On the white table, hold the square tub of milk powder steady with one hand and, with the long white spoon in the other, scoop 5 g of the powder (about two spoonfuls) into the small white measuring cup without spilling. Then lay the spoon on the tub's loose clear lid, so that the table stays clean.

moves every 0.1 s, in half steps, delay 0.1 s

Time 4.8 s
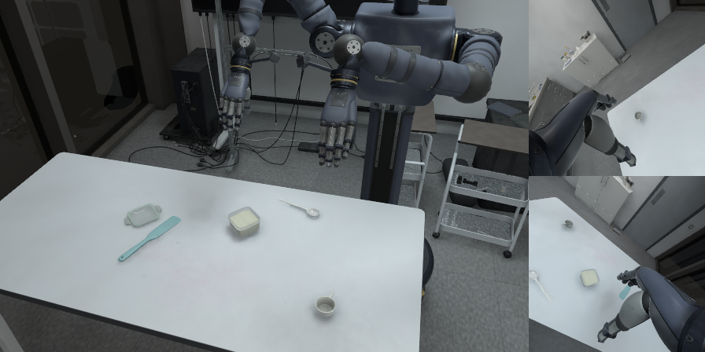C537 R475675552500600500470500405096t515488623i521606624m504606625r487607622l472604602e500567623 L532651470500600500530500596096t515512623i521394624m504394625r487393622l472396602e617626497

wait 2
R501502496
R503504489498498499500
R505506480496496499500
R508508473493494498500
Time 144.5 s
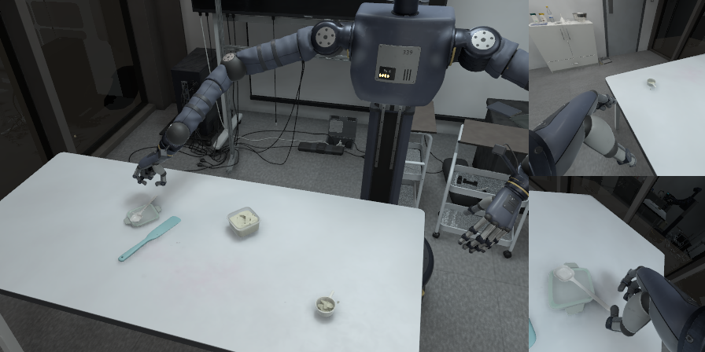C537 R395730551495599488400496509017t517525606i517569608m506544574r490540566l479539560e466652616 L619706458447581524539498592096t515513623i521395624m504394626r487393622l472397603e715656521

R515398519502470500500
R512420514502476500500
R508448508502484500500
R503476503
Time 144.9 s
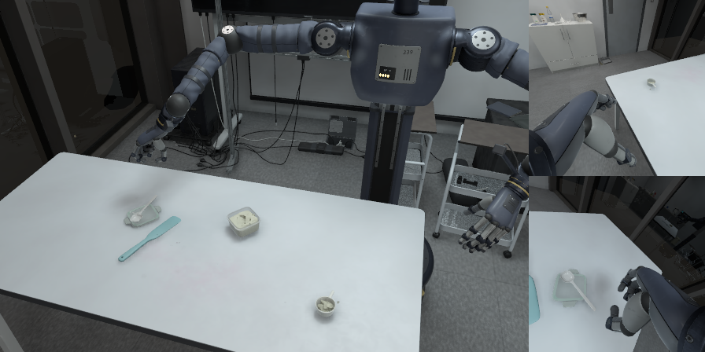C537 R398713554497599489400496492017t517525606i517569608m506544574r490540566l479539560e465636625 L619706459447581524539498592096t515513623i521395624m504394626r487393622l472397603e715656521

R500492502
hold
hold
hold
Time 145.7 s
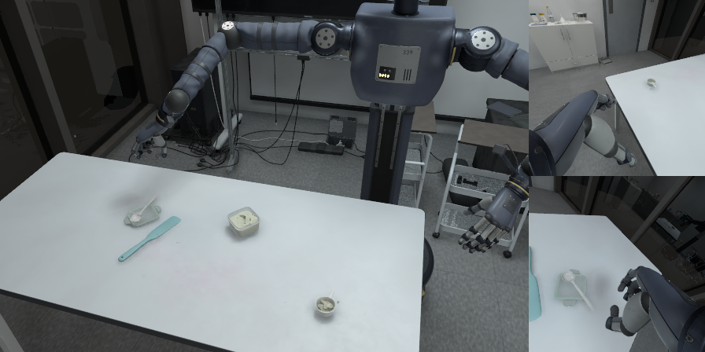C537 R398712554497599489400496491017t517525606i517569608m506544574r490540566l479539560e465635625 L619706458447581524539498592096t515513623i521395624m504394626r487393622l472397603e715656521

R500500500
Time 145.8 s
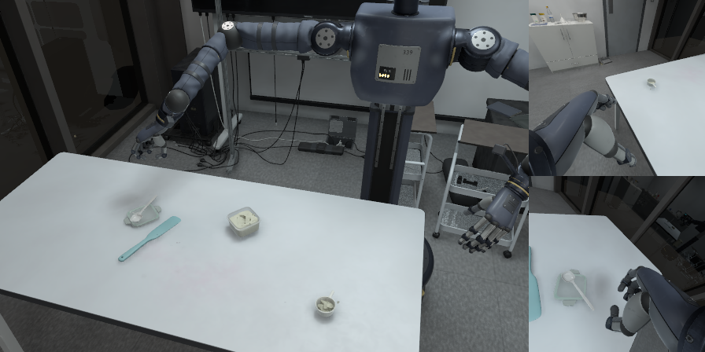C537 R398712554497599489400496491017t517525606i517569608m506544574r490540566l479539560e465635625 L619706458447581524539498592096t515513623i521395624m504394626r487393622l472397603e715656521

hold
hold
hold
hold
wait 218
done
